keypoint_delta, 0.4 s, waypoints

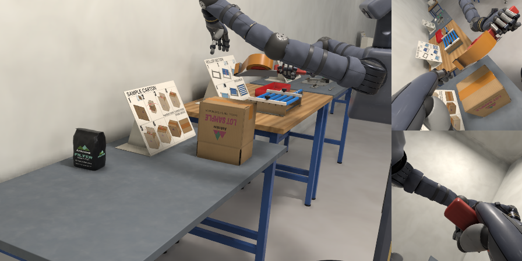R 406 281 1880, -22 47 -85, -9 -88 -46, 0, tips 19 60 107, 20 40 77, 6 33 75, -8 28 72, -20 34 75. L 105 192 1857, 0 100 1, -42 0 -91, 96, tips 15 26 115, 21 -121 115, 4 -121 116, -12 -121 113, -28 -115 94. Base. Camera 1446, 2 27 96, 100 -7 0

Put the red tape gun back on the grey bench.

R465490502519552543521558533t503515488i499497492m500499494r499500495l504501497 L543493522522506505482495519t500500500i501499500m500500500r500500500l499498498 B500500500
